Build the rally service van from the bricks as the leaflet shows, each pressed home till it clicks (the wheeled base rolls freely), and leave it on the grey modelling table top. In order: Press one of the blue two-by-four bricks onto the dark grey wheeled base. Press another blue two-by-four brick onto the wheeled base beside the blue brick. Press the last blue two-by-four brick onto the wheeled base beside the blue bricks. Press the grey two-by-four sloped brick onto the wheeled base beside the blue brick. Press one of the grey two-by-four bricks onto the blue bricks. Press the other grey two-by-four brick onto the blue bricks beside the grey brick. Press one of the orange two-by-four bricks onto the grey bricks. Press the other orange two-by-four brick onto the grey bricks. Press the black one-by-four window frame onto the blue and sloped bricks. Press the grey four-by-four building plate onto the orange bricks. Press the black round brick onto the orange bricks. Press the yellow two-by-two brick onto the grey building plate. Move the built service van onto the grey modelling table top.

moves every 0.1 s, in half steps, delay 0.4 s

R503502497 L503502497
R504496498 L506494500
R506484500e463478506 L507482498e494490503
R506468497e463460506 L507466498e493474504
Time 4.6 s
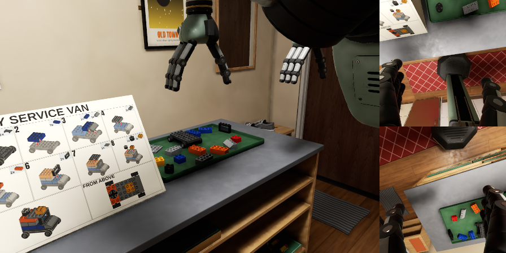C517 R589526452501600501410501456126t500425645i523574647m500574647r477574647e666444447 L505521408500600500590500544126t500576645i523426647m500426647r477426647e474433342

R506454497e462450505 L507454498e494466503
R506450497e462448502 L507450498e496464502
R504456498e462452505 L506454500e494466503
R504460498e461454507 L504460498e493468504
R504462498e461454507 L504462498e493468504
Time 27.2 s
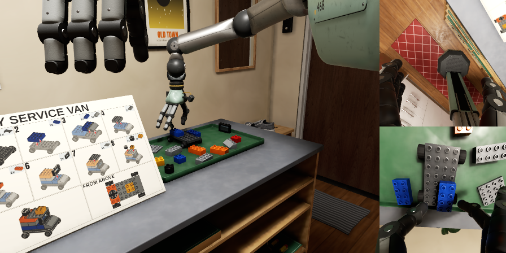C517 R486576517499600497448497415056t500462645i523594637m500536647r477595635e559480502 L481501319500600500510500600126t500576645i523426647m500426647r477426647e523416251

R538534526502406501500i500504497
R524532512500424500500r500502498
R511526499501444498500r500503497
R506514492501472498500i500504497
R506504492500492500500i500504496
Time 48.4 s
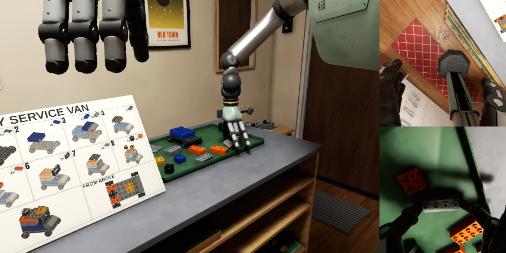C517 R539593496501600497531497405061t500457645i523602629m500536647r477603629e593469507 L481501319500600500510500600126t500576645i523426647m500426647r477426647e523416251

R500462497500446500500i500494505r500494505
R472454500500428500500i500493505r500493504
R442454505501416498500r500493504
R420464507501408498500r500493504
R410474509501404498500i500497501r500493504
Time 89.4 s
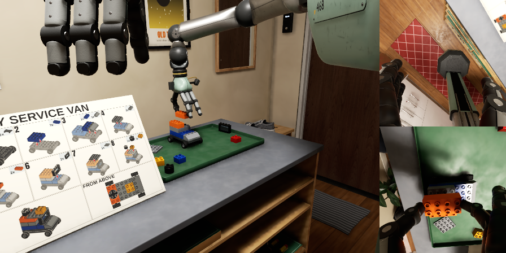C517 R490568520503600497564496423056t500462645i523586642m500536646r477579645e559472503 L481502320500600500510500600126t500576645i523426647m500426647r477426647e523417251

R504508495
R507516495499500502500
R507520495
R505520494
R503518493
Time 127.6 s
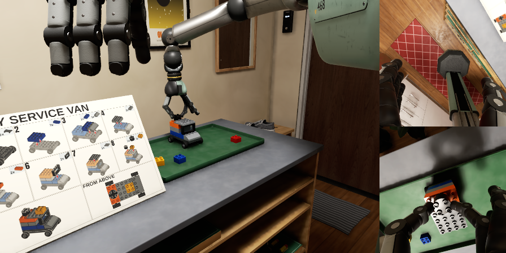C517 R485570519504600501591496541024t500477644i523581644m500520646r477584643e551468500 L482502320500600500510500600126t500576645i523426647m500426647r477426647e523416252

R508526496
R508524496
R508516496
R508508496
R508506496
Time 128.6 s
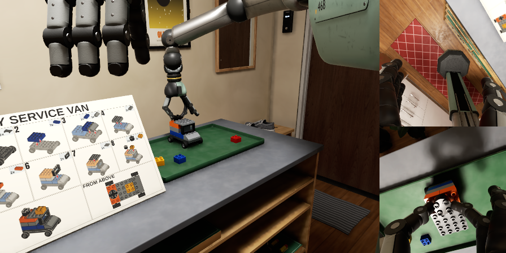C517 R484571520503600500591497541024t500478644i523581644m500520645r477584643e550468500 L481502320500600500510500600126t500576645i523426647m500426647r477426647e522416252

hold
hold
hold
R507506495t500522491m500466483
R507502495t500509497m500484495r500502499
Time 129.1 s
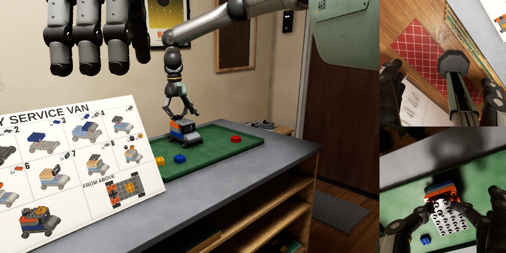C517 R485571519503600501591497541024t500478644i523581644m500520645r477584643e551468500 L482502320500600500510500600126t500576645i523426647m500426647r477426647e523416252

Rt500499500m500499500r500501500
Rm500501500
hold
R509498495t500499500r500499500
R509472495t500498500i500504498m500502500r500503498
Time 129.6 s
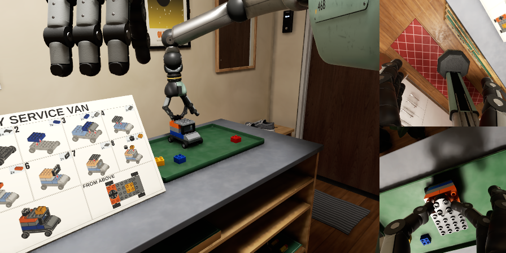C517 R485571519504600501591496541026t500477644i523581644m500521646r477585643e551468500 L482502320500600500510500600126t500576645i523426647m500426647r477426647e523416252

R506448492t500493500i500508495m500507500r500507496
R498450470t500489500i500513492m500511500r500512492e466480488
R493472445t500487500i500513492m500512500r500511492
R486502422500502500500i500513491m500509500r500509493
R481526402500504500500i500509493r500508493
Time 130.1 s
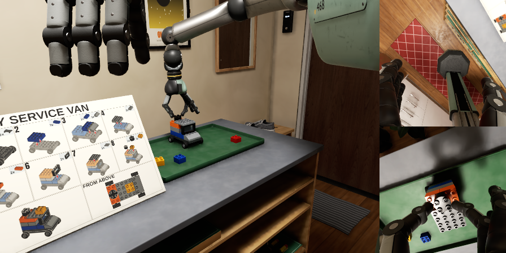C517 R485566519503600501591497541032t500474644i523584643m500524646r477586641e553466501 L482502320500600500510500600126t500576645i523426647m500426647r477426647e523416252

R479536396500504500500t500497501i500506495r500506495
R481538397500504500500i500503497
R481538397500506500500i500503497
R481536397500506500500r500501499
R481536397500506500500i500504496
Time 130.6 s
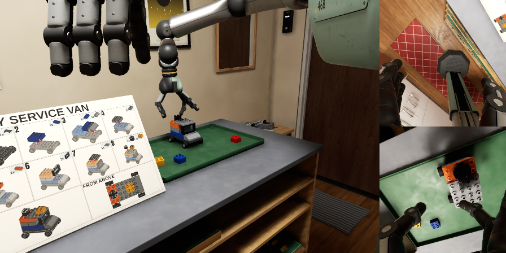C517 R480567499503600501592497539057t500462644i523600632m500536646r477600631e548465499 L482502320500600500510500600126t500576645i523426647m500426647r477426647e523416252

R482538398500506500500
R481540402e435524450
R483542417499504502500i500503498
R492542450
R501538480500502500500i500503497
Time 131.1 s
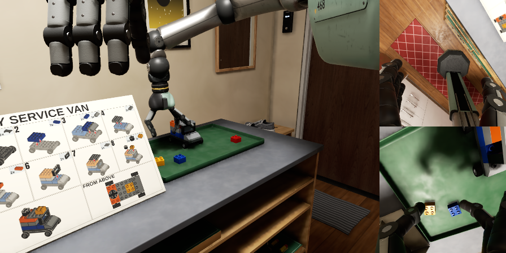C517 R473577471503600501594496534058t500461645i523600632m500536646r477602629e535471491 L482502320500600500510500600126t500576645i523426647m500426647r477426647e523416252

R505522494500502500500i500501499
R504508498
hold
hold
R504508495t500502500m500499501
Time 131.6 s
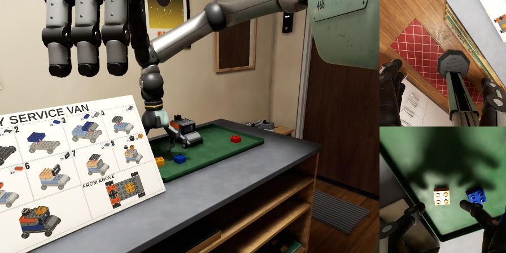C517 R470587459503600501595497531058t500461645i523603629m500536646r477603629e528476484 L482502320500600500510500600126t500576645i523426647m500426647r477426647e523416252

R505516497t500505500m500495501
R505524497t500509500m500491500
R504526498t500511500m500489500
R504522498t500512500m500488500
R505514497t500513500m500488500
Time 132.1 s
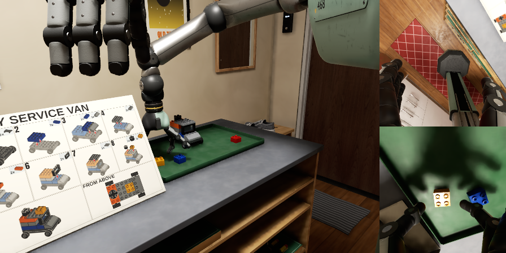C517 R471589459503600501595497531056t500462645i523602629m500536647r477603629e527477484 L482502320500600500510500600126t500576645i523426647m500426647r477426647e523416252

R504506495t500513500m500489500
Rt500508498i500499501m500490497r500498501
Rt500515494i500495504m500475489r500494505
R504502498t500524488i500494505m500462478r500494505
R504498498500502500500t500526487i500494505m500461477r500494505
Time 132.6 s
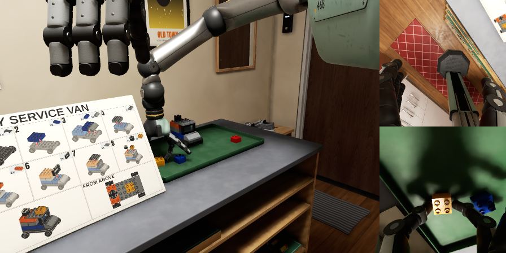C517 R471593459503600501595497531028t500476646i523602629m500522647r477603629e527480483 L482502320500600500510500600126t500576645i523426647m500426647r477426647e523416252

R504490498t500528487i500494505m500460477r500494505
R504466498t500527488i500494505m500460478r500493505
R506444499i500493505r500493504
R516444518i500493504r500493504
R529456541i500496502r500493504
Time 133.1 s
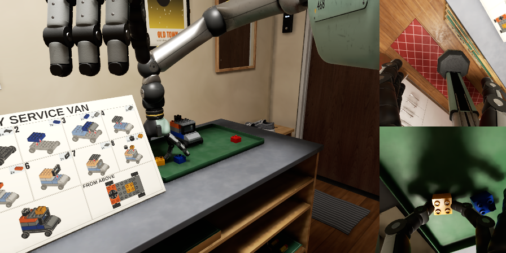C517 R471593459503600501595497531024t500478644i523596635m500520646r477595635e527480483 L482502320500600500510500600126t500576645i523426647m500426647r477426647e523416252

R538458561501494498500i500495503r500493504
R542458572501488498500i500493504r500493504
R544458576500484500500r500493503
R545458575500482500500
R543458574501482498500
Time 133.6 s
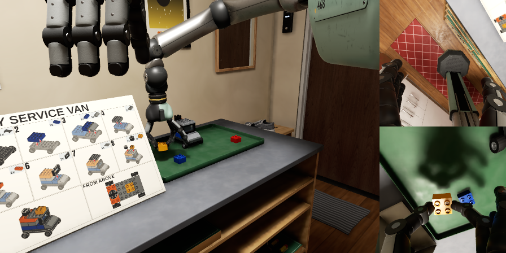C517 R475579468503600501595497532024t500478645i523588640m500520646r477585641e535472491 L482502320500600500510500600126t500576645i523426647m500426647r477426647e523416252

R543456574501482498500
R543458574501480498500
R543462574501480498500
R543474571501482498500
R537492559501484498500e507494501
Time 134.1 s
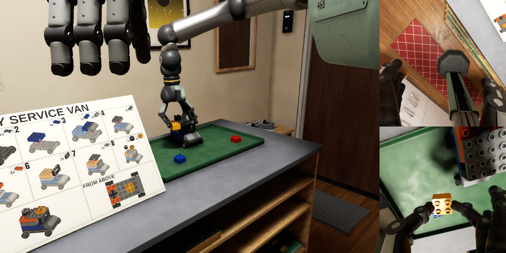C517 R486567490502600502588497548024t500478645i523581644m500520646r477578645e553466501 L482502320500600500510500600126t500576645i523426647m500426647r477426647e523416252

R524512534501486498500
R508524509501490498500
R503520497
R502506494
hold
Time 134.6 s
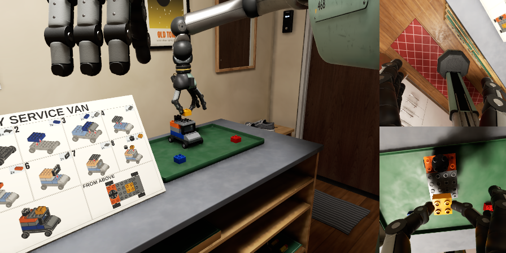C517 R495563507503600502579496562024t500478645i523581644m500520646r477578644e564464504 L482502320500600500510500600126t500576645i523426647m500426647r477426647e523416252

hold
hold
hold
R503508493
R505514491499502502500
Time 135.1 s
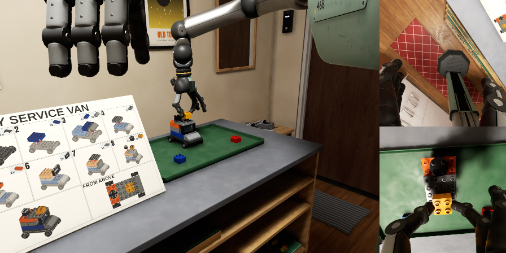C517 R495565507503600503577496563024t500478645i523581644m500520646r477578644e563465504 L482502320500600500510500600126t500576645i523426647m500426647r477426647e523416252

R505514494
R505512497
R504510495
R504506495
R504506495
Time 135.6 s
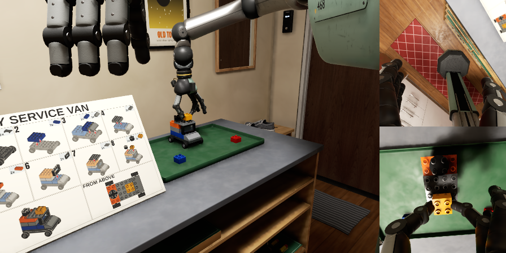C517 R495567507503600502578497563024t500478645i523581644m500520646r477578644e564466504 L482502320500600500510500600126t500576645i523426647m500426647r477426647e523416252

R505508497
R505512497
R505518497
R505522497
R504524498
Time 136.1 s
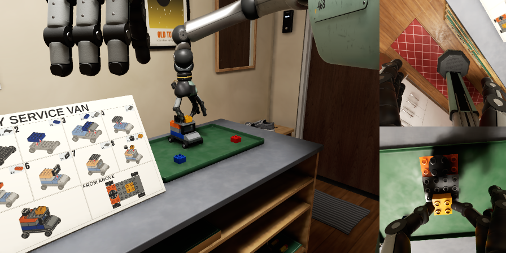C517 R495569507502600502578497563024t500478644i523581644m500520646r477578644e563466504 L482502320500600500510500600126t500576645i523426647m500426647r477426647e523416252

hold
hold
R507514498
R507506498
hold
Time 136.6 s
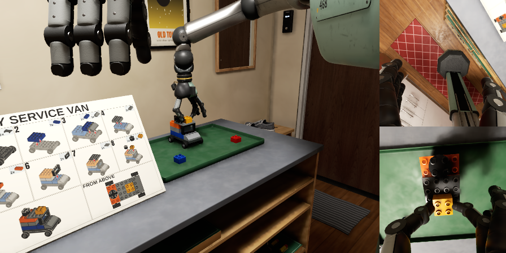C517 R495570507502600503578497563024t500479644i523581644m500521646r477578644e562467504 L482502319499600500510500600126t500576645i523426647m500426647r477426647e522416252

R507506495
hold
hold
hold
hold
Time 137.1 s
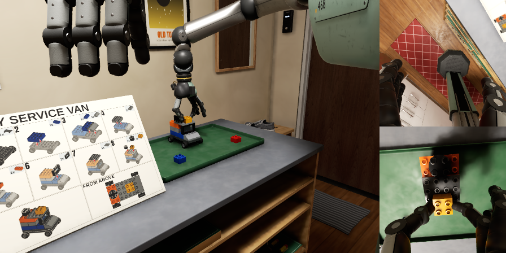C517 R495570507502600502578497563024t500479644i523581644m500521646r477578644e563467504 L482502320500600500510500600126t500576645i523426647m500426647r477426647e522416252

R505504497t500523491i500499500m500465483
R505502497t500510497m500484495
R505502497t500499500i500501500m500500501
Ri500501500m500501500
hold
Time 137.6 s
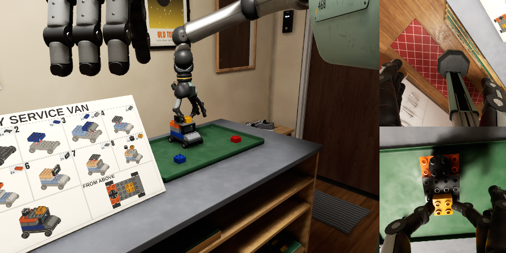C517 R495570507503600502578497563024t500478644i523581644m500521646r477578644e563467504 L482502320500600500510500600126t500576645i523426647m500426647r477426647e523416252

R505500497t500500499
Rt500498500i500502499m500502500r500503499
R504498498t500494500i500507496m500506500r500508496
R503496500499500502500t500489500i500511493m500511499r500513493
R503496500t500485500i500515490m500512500r500514492
R503496500499500502500t500486500i500514490m500512500r500512492
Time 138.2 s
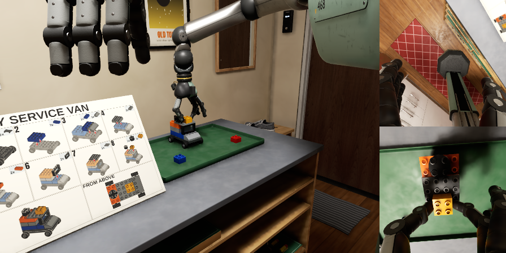C517 R495570507503600502578497563029t500476644i523581644m500523647r477578644e563467504 L482502320500600500510500600126t500576645i523426647m500426647r477426647e523416252

R503496500t500487500i500510492m500511500r500510493
R501496498499500502500t500488500i500506495m500511500r500508494
R501496498t500492500i500503497
R503498500499500502500i500504496m500505500r500504497
R503498500i500503497r500503498
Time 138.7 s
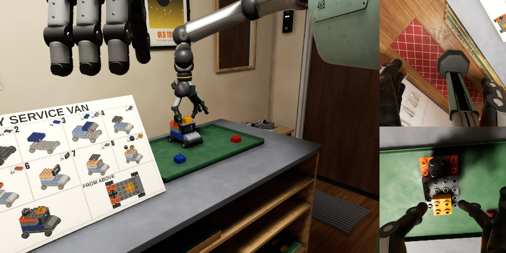C517 R495569508501600501578498563057t500462644i523598633m500537647r477594636e564466504 L482502320500600500510500600126t500576645i523426647m500426647r477426647e523416252

Ri500504497
R501498498i500503498
R497502507i500503497
R490510515i500501499
R493526515
